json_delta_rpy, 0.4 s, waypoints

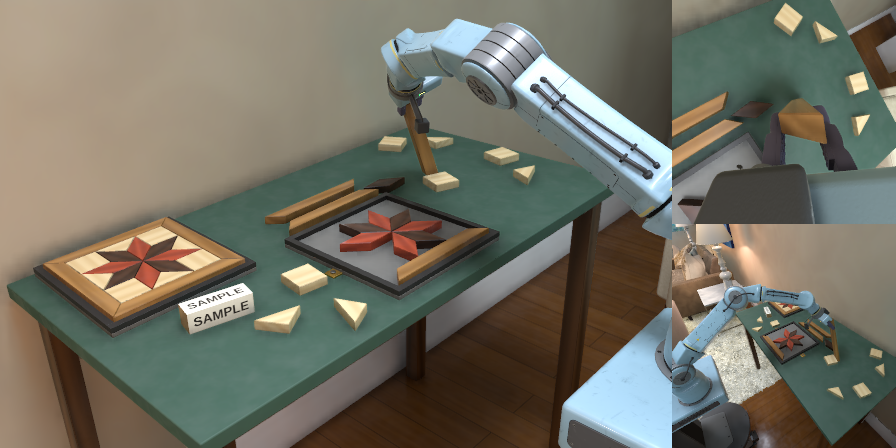R 793 -181 191, 48 -50 -72, -36 -86 36, 29. Base. Camera -181 957 659, 65 -62 -44, -70 -71 -4

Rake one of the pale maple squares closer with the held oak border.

{"arm": {"position": {"x": -23.8, "y": 2.1, "z": 0.1}, "rotation": {"roll": 0.2, "pitch": 1.2, "yaw": 0.0}, "grip": 0.28}, "base": {"forward": -0.1, "left": 0.0, "turn_left": 0.0}}
